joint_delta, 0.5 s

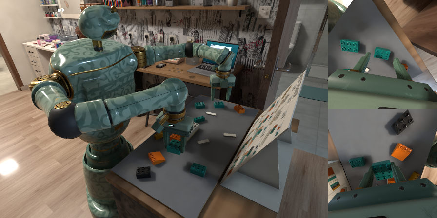R joints 110 22 -90 85 -122 114 104, 566 -92 82, 0 0 -100, -98 -20 0, 47. L joints 104 60 -85 94 129 -117 20, 545 360 62, -1 0 -100, 81 59 0, 66. Torso joints 208. Base. Camera 856 -522 544, -52 68 -51, 81 59 -5

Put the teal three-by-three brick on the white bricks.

R513362530462491536666490 B500500500
